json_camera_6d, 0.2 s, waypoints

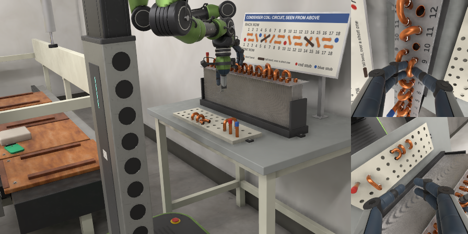R 187 -128 1519, 5 66 75, -4 -75 66, 18, tips 0 -18 145, 12 17 146, -12 17 146. L 269 -234 1654, 49 74 46, -74 63 -23, 8, tips 0 13 145, 12 -12 147, -12 -12 147. Base. Camera 522, -7 -95 -29
{"right": {"position": [0.187, -0.128, 1.519], "rotation": [-0.998, 0.065, 0.012, -0.041, -0.748, 0.662], "gripper": 0.018, "thumb": [0.000, -0.018, 0.145], "index": [0.012, 0.017, 0.146], "middle": [-0.012, 0.017, 0.146]}, "left": {"position": [0.269, -0.234, 1.654], "rotation": [0.466, 0.228, -0.855, -0.738, 0.633, -0.234], "gripper": 0.008, "thumb": [0.000, 0.013, 0.145], "index": [0.012, -0.012, 0.147], "middle": [-0.012, -0.012, 0.147]}, "base": [0.000, 0.000, 0.000]}

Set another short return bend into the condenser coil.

{"right": {"position": [0.187, -0.129, 1.519], "rotation": [-0.998, 0.066, 0.012, -0.042, -0.748, 0.662], "gripper": 0.017, "thumb": [0.000, -0.018, 0.145], "index": [0.012, 0.016, 0.146], "middle": [-0.012, 0.016, 0.146]}, "left": {"position": [0.267, -0.238, 1.652], "rotation": [0.466, 0.228, -0.855, -0.739, 0.632, -0.234], "gripper": 0.012, "thumb": [0.000, 0.015, 0.145], "index": [0.012, -0.015, 0.147], "middle": [-0.012, -0.015, 0.147]}, "base": [0.000, 0.000, 0.000]}
